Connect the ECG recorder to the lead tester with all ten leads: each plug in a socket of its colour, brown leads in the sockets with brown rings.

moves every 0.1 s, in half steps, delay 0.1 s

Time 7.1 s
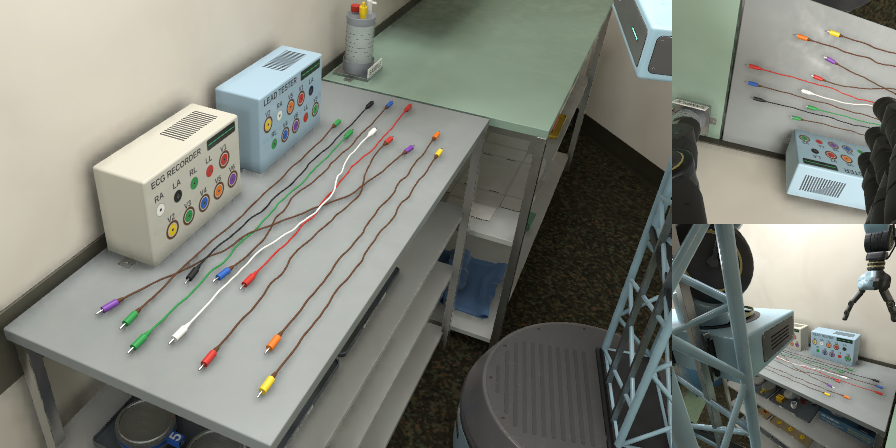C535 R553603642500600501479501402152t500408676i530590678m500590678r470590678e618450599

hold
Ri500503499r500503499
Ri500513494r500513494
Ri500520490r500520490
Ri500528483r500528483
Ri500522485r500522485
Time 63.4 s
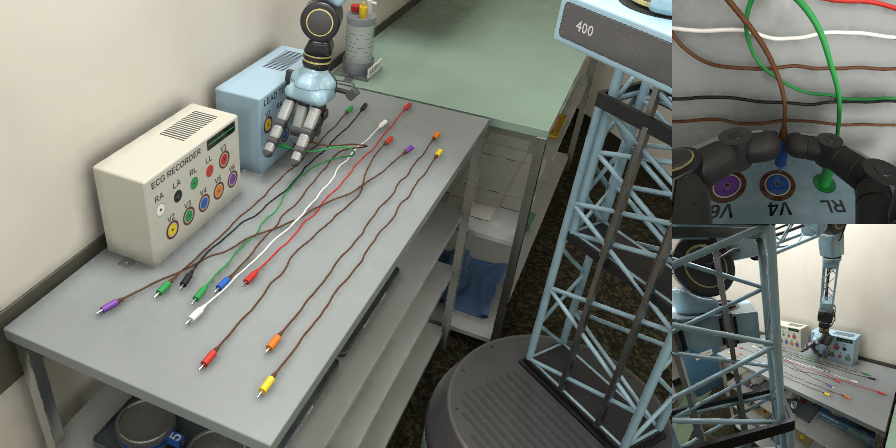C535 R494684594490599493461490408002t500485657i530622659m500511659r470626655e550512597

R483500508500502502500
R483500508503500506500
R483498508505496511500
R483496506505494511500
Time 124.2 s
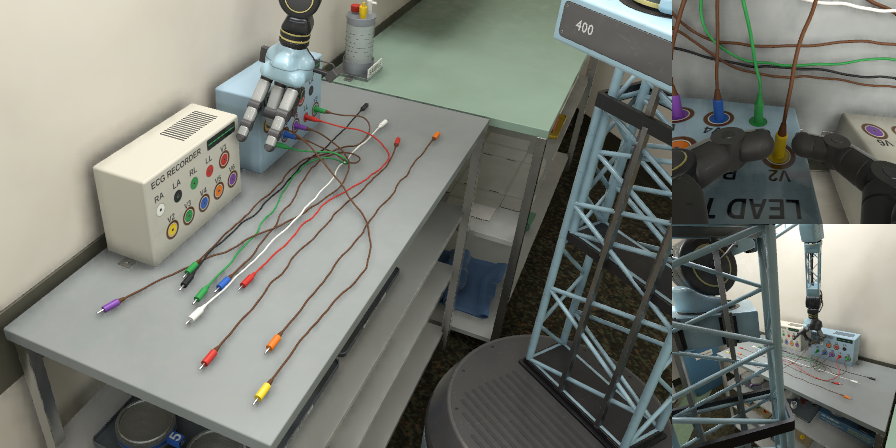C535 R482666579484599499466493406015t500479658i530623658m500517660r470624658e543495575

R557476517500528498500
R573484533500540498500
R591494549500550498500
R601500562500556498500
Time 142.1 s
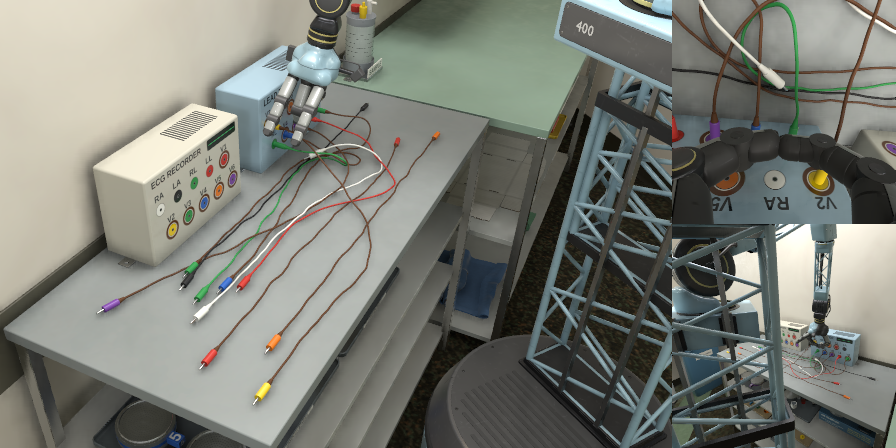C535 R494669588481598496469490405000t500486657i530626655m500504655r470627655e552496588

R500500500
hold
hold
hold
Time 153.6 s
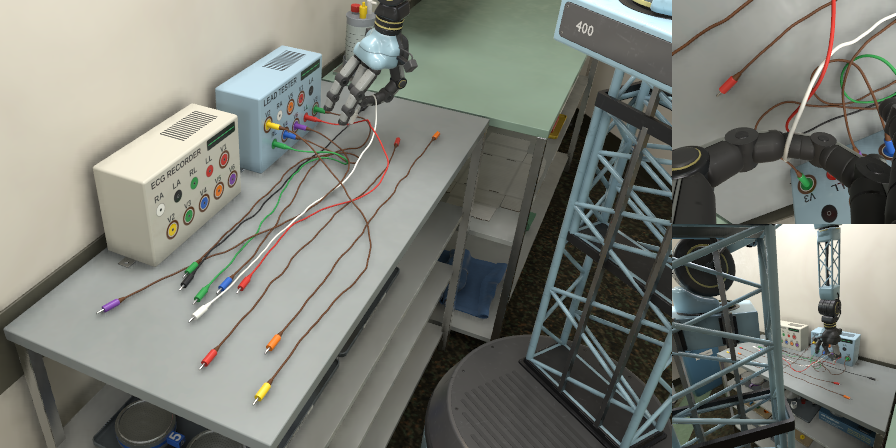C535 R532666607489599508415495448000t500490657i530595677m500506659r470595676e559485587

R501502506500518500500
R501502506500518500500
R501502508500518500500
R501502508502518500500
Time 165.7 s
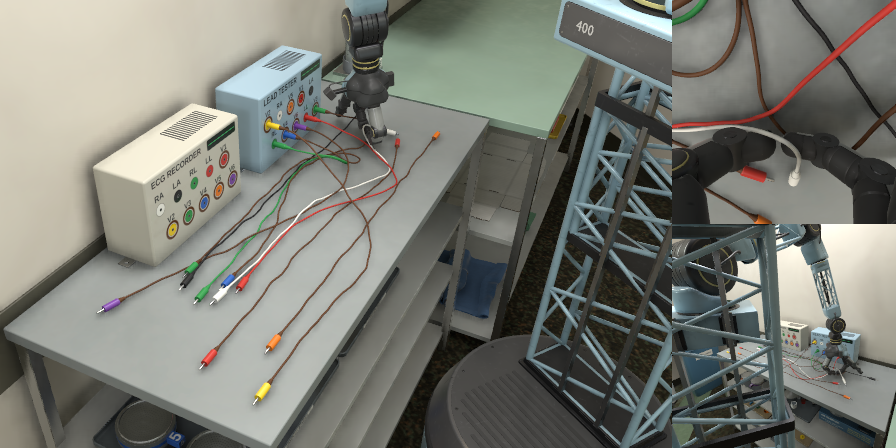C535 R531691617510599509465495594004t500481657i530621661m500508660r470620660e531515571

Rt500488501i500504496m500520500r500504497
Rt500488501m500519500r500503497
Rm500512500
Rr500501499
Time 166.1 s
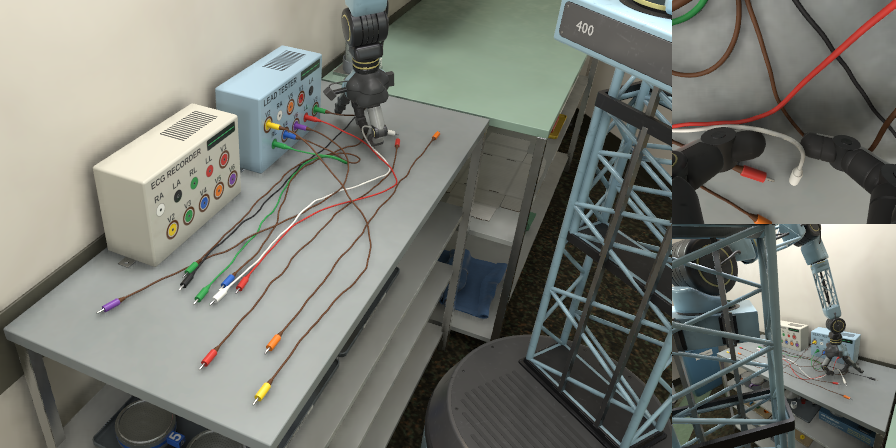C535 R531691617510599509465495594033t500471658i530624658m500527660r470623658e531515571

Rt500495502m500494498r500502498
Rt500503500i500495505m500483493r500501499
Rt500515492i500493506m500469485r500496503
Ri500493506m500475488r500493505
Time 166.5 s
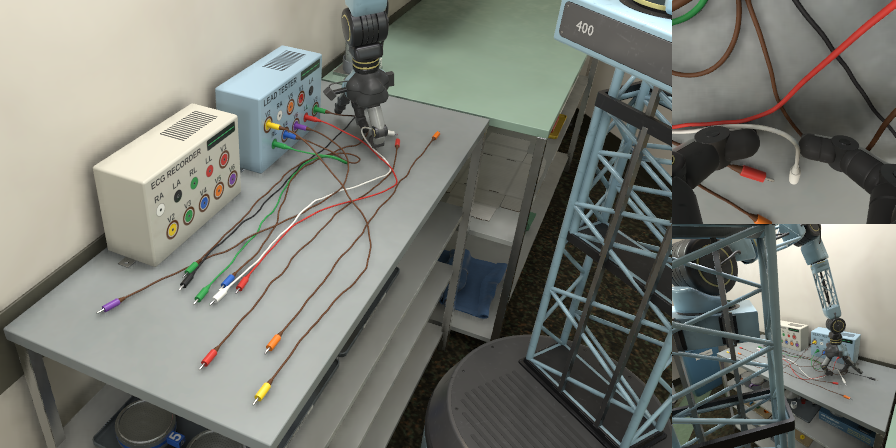C535 R531691617510599509465495594019t500471657i530622660m500513654r470618663e531515571

Rt500510495i500490508m500488497r500492506
Rt500503501i500492506m500501506r500495504
Rt500496504i500512490m500521512r500516486
Rt500492504i500513489m500524509r500517486
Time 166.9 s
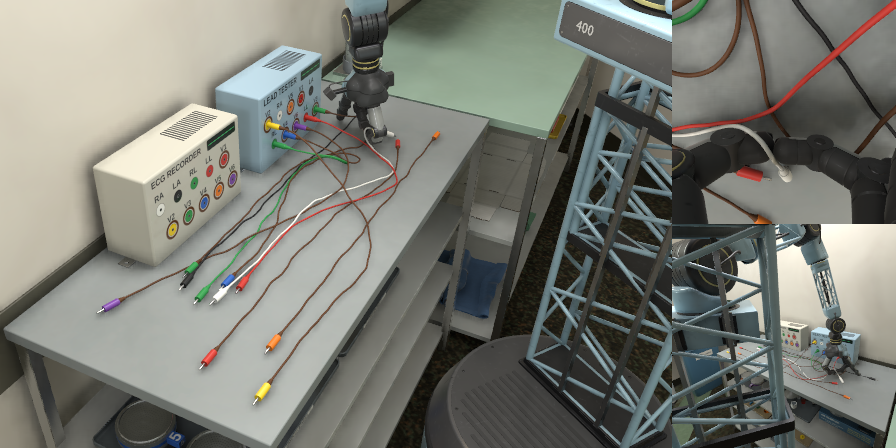C535 R531691617510599509465495594003t500480655i530613667m500506655r470611668e531515571

Rt500489503i500512490m500523505r500513489
Rt500491503r500505496
Rm500507501
Rt500497501
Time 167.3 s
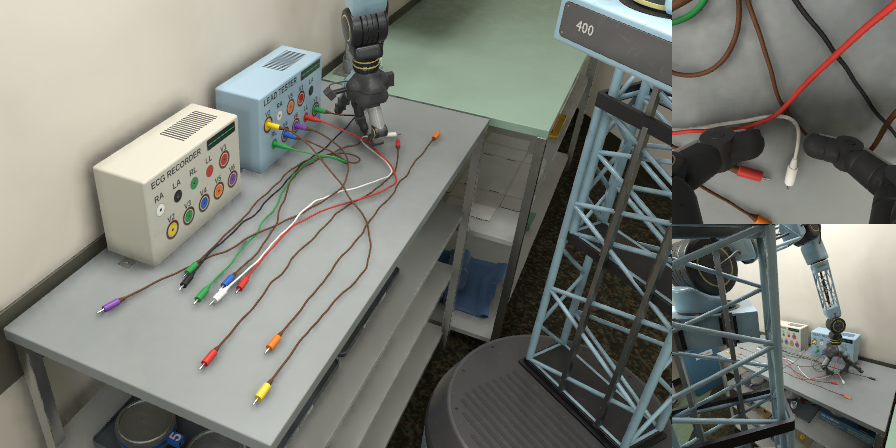C535 R531691617510599509465495594036t500469658i530625657m500528660r470625656e531515571

Rt500499499
R502500498
hold
hold
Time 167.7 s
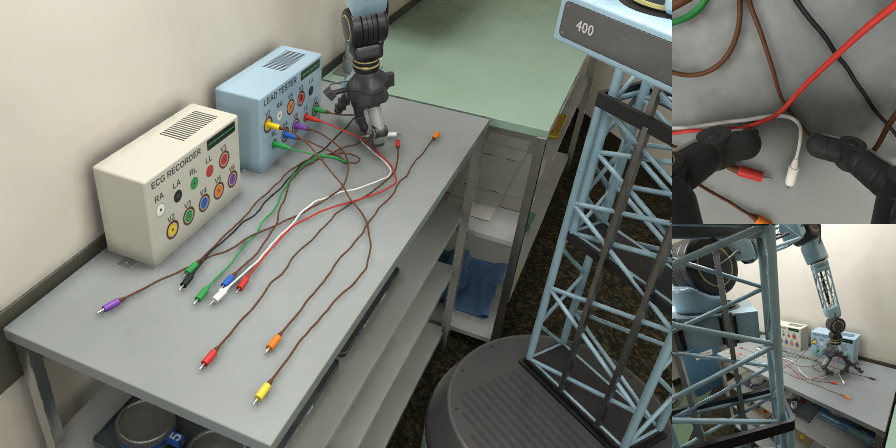C535 R531691617510599509465495594038t500468657i530625657m500529660r470625657e531515571

hold
R502486504t500503501m500497500
R509472507t500507501m500494500
R520460518t500510501m500491500
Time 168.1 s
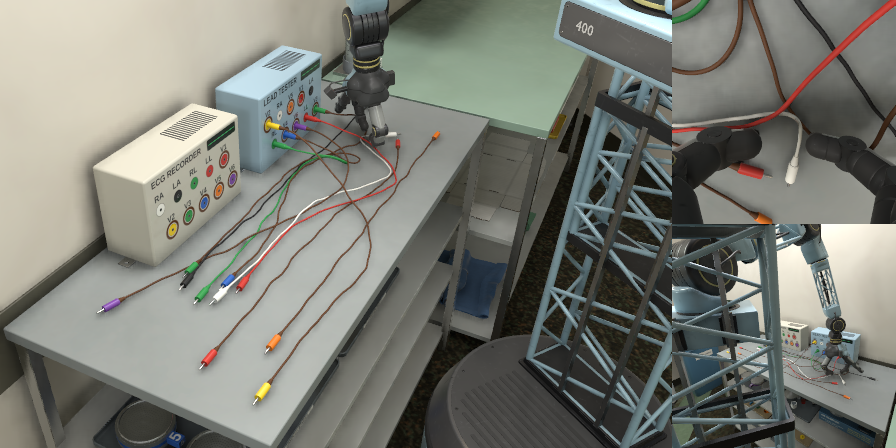C535 R532689617510599509465495594035t500470658i530625657m500528660r470625657e531514571

R532460526t500504500m500495500
R532464532t500502500m500495500
R532470528t500501500m500496500
R523482519t500502500m500497500
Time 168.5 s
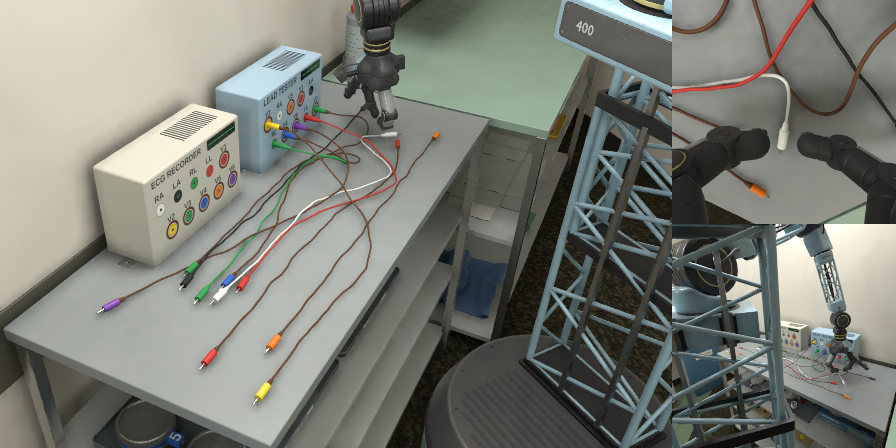C535 R538682622509599509466494594022t500476658i530625657m500521660r470625657e536507574

R516492512t500499499
R507498507t500504497i500498501m500492496r500498501
Rt500501500i500500499m500499500r500499500
R500500500t500502499i500500499m500498499
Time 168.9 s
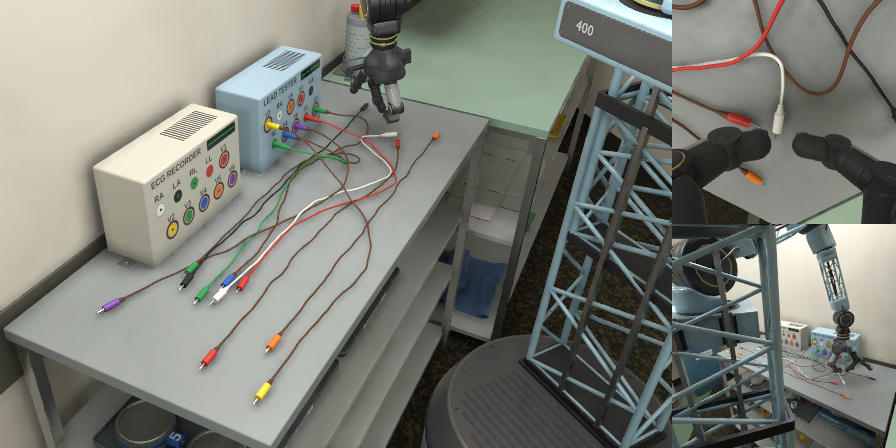C535 R540680625509599509465495594014t500478657i530623658m500515658r470623658e539505577

Rt500501501i500502499m500504502r500502498
R500504500
R500524500
R500548498
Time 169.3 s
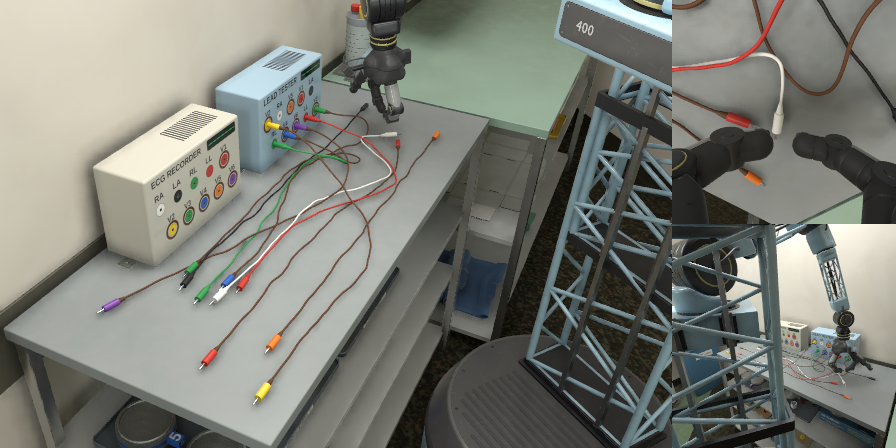C535 R540681625510599509465495594016t500479658i530625656m500518660r470624657e538505577

R500558498
R500554498
R502540500
R502528500
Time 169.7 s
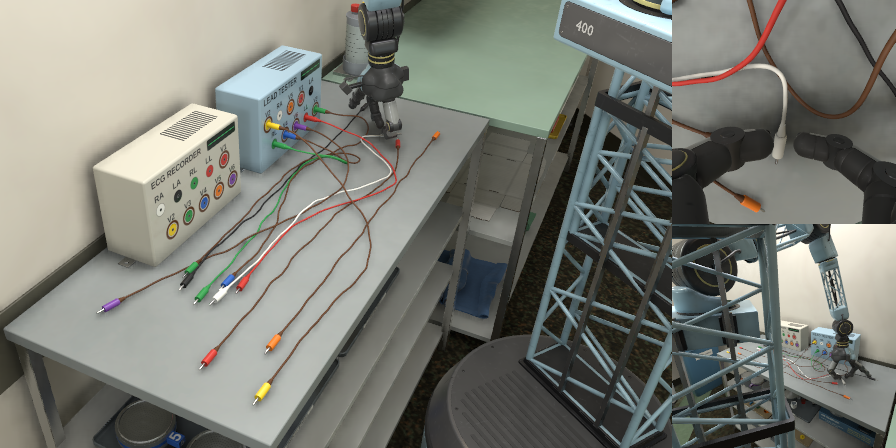C535 R540692624510599509465495594016t500479658i530625657m500518660r470625656e537514580

R508516501500500500500
R512506502
R510504503
R506510501
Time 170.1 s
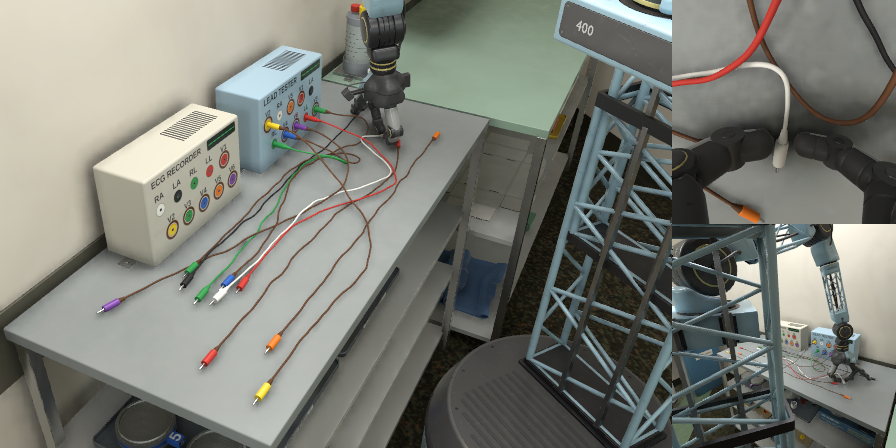C535 R542695625510599509465495594016t500479658i530625657m500519660r470625656e537517583

hold
hold
hold
Rt500502501m500497500
Rt500504501m500495500
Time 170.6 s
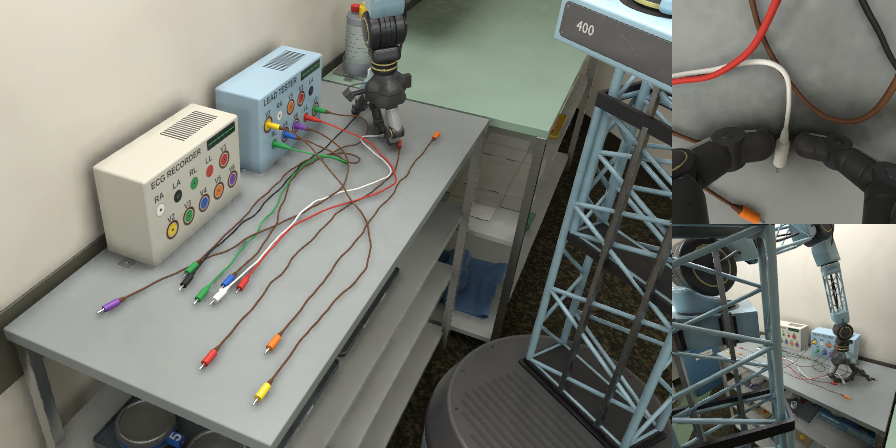C535 R542695625510599509465495594015t500480657i530625657m500518660r470625656e538517584

hold
Rm500496501
Rt500497502m500501501
Rt500501500i500499501m500496498r500498502
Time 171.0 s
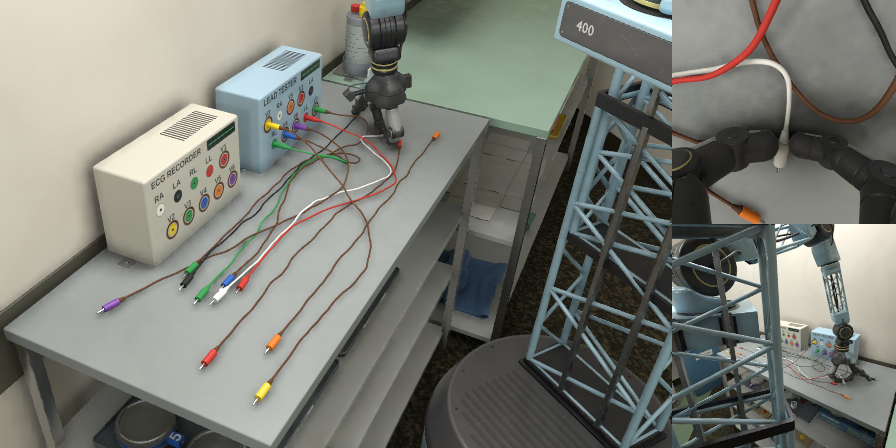C535 R542695625510599509465495594008t500483656i530625657m500514659r470625656e538517584

Ri500498502m500496498
Ri500497503r500497503
Rr500496504
hold
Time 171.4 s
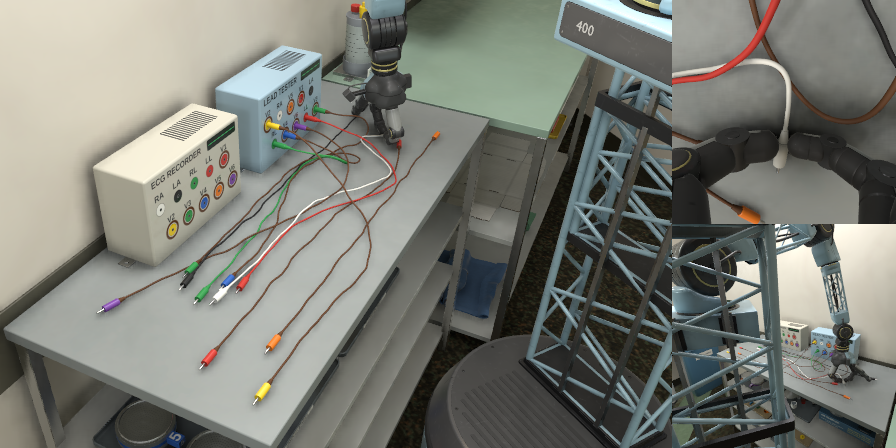C535 R542695625510599509465495594007t500483656i530624658m500513659r470622659e538518584

Ri500497502r500496503
hold
R500502502
R500498502i500496504
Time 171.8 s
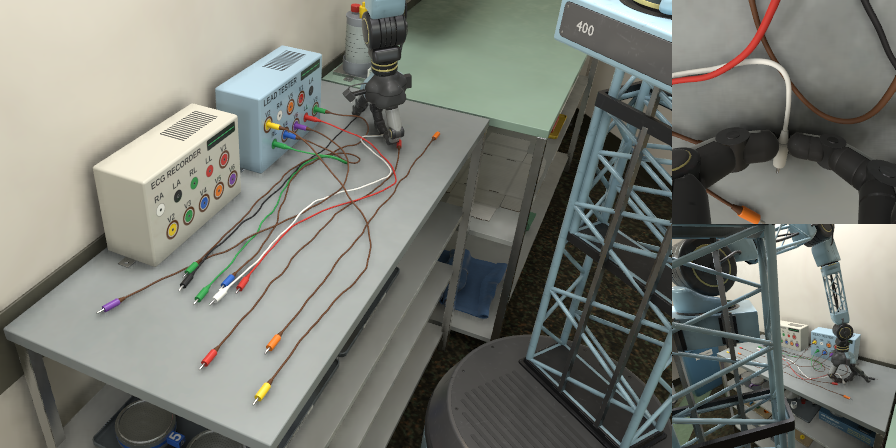C535 R542695625510599509465495594006t500483656i530622659m500513659r470618663e538517584

R500492502
R500486500m500496499
R500480500t500502500i500499500
R500478500i500501499r500499501
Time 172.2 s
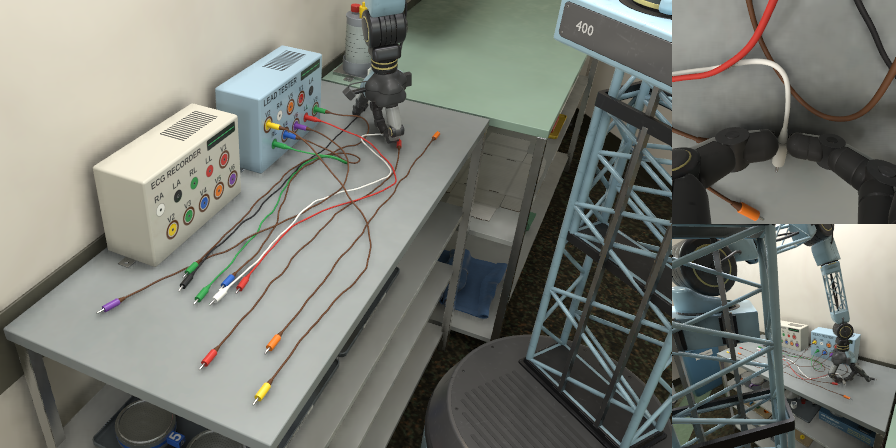C535 R542693625510599509465495594006t500483657i530619662m500512659r470618662e538515583

R500482500i500501499
R500490500t500503499i500497502m500496499r500498502
hold
hold
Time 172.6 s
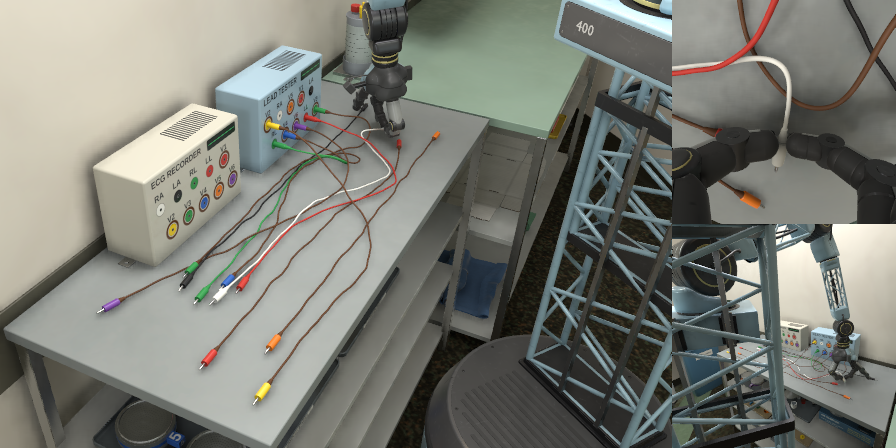C535 R542690625510599509465495594005t500483657i530618663m500512659r470617664e538513582

Rt500503499i500499501m500495498r500499501
Ri500510491r500510491
hold
hold
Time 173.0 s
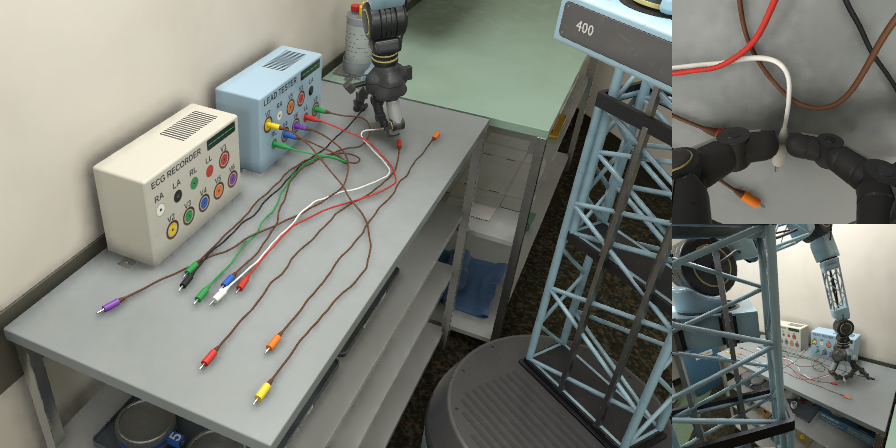C535 R542690625510599509465495594005t500483658i530620660m500511660r470620661e538513582

Ri500504497
hold
hold
hold
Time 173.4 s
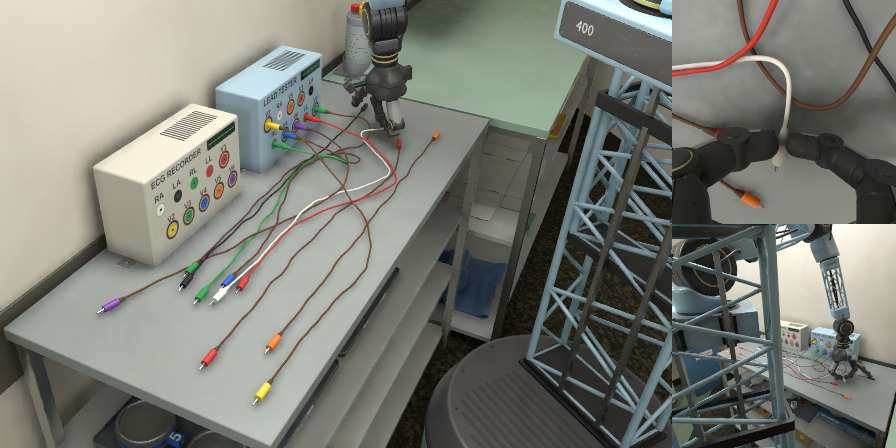C535 R542690625510599509465495594005t500483658i530627655m500511660r470626655e538513582

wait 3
Rt500504498i500496504m500494497r500497503
Rt500508496i500493506m500488493r500495505
Rt500511494i500493506m500483490r500493506
Rt500511494i500493506r500493506
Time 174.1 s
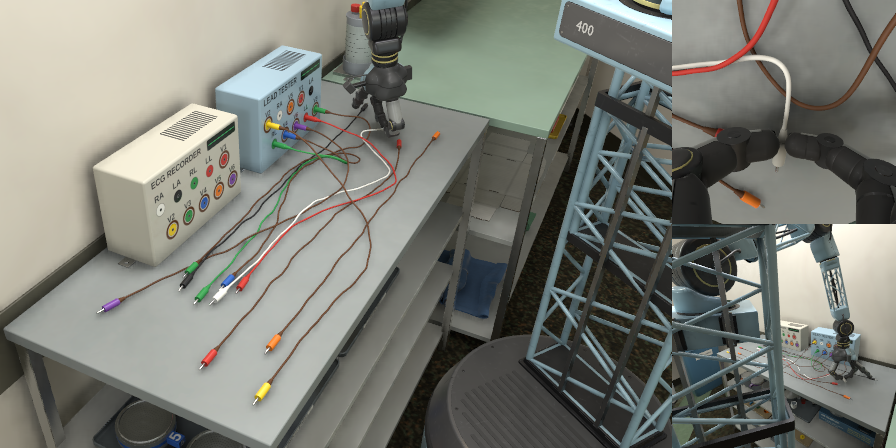C535 R542690625510599509465495594004t500484658i530622660m500511659r470623658e538513582

Rt500511494i500492506m500483490r500492506
Ri500492506r500492506
Ri500492506r500492506
Ri500492505r500492505
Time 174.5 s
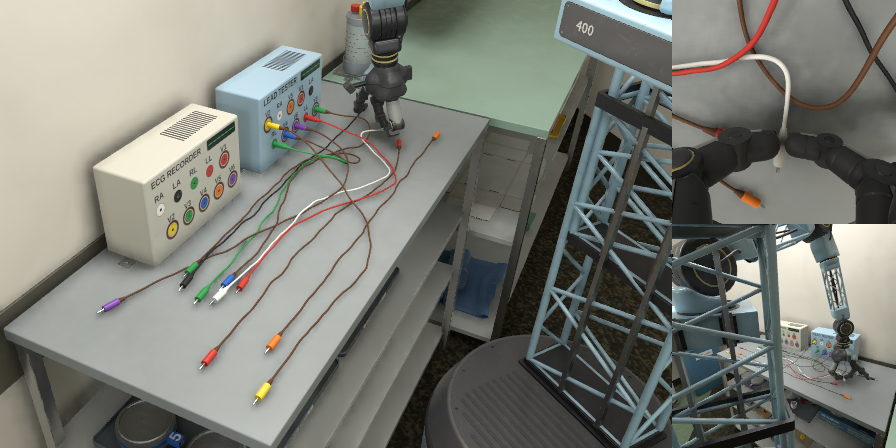C535 R542690625510599509465495594003t500484658i530613667m500511660r470614666e538513582

Ri500492505r500492505
Rr500492505
Ri500494503r500492505
Ri500495503r500492504
